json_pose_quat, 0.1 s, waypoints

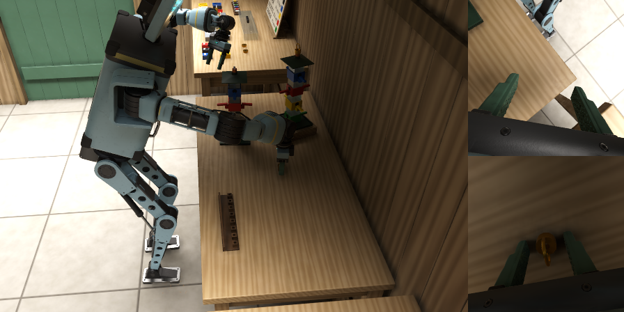R 589 -192 774, -1 0 -100, 17 99 0, 48. L 339 395 973, -33 -28 -90, -63 77 -1, 72. Base. Camera 287 -1628 1968, 6 79 -61, 100 -8 -1
{"right": {"position": [0.589, -0.192, 0.774], "rotation": [0.004, -0.085, -0.996, -0.002], "gripper": 0.048}, "left": {"position": [0.339, 0.395, 0.973], "rotation": [0.210, 0.328, -0.918, 0.079], "gripper": 0.072}, "base": [0.000, 0.000, 0.000]}

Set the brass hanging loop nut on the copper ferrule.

{"right": {"position": [0.589, -0.192, 0.776], "rotation": [0.004, -0.086, -0.996, -0.002], "gripper": 0.000}, "left": {"position": [0.339, 0.396, 0.972], "rotation": [0.211, 0.328, -0.917, 0.079]}, "base": [0.000, 0.000, 0.001]}
